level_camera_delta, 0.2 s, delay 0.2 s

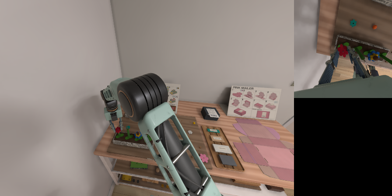R -205 568 435, 0 100 0, 93 0 37, 34. Base. Camera 720, 0 58 82, 100 0 0

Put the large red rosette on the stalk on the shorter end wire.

R500509500500500500526
